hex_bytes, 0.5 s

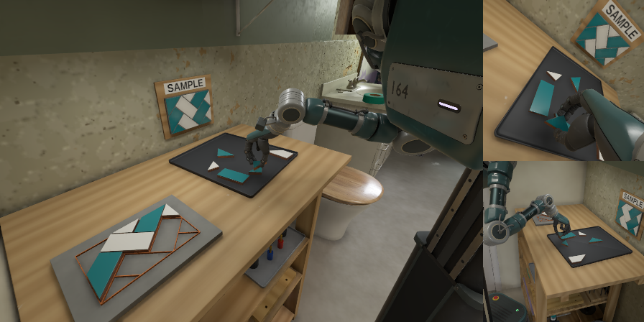R 48 356 632, 2 100 -2, -71 3 71, 22, tips 15 29 124, 24 66 125, 6 66 125, -10 41 56, -22 41 51. Base. Camera 424, -1 49 87, 100 1 0

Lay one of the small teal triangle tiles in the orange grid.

DB77068178517E67BCECE8008008008008008008008008008058167FA800800800800800800
